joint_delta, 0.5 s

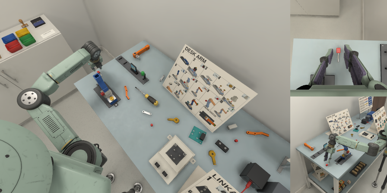R joints -68 109 89 91 95 87 -83, 783 277 70, 22 36 -91, 85 -52 0, 32. Torso joints 591. Base. Camera 248 -274 795, 47 18 -86, 28 -96 -5

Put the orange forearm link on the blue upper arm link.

R501512489492488511507500
